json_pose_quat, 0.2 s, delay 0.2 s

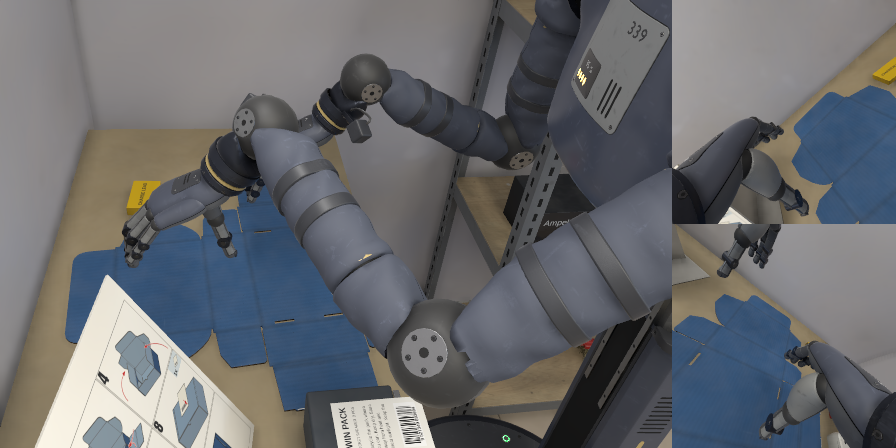R 450 -205 136, 0 0 -100, 100 5 0, 96, tips 15 -12 123, 21 106 124, 4 106 125, -13 107 122, -28 104 102. L 584 -23 176, 0 0 -100, -100 0 0, 96, tips 15 12 123, 21 -106 124, 4 -106 125, -13 -107 122, -28 -104 102. Base. Camera 457 594 723, -9 -78 -63, -100 4 8
{"right": {"position": [0.450, -0.205, 0.136], "rotation": [0.001, 0.688, 0.726, -0.001], "gripper": 0.096, "thumb": [0.015, -0.012, 0.123], "index": [0.021, 0.106, 0.124], "middle": [0.004, 0.106, 0.125], "ring": [-0.013, 0.107, 0.122], "little": [-0.028, 0.104, 0.102]}, "left": {"position": [0.584, -0.023, 0.176], "rotation": [0.000, 0.707, -0.707, 0.000], "gripper": 0.096, "thumb": [0.015, 0.012, 0.123], "index": [0.021, -0.106, 0.124], "middle": [0.004, -0.106, 0.125], "ring": [-0.013, -0.107, 0.122], "little": [-0.028, -0.104, 0.102]}, "base": [0.000, 0.000, 0.000]}

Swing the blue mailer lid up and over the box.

{"right": {"position": [0.450, -0.205, 0.113]}, "left": {"position": [0.584, -0.023, 0.152]}}
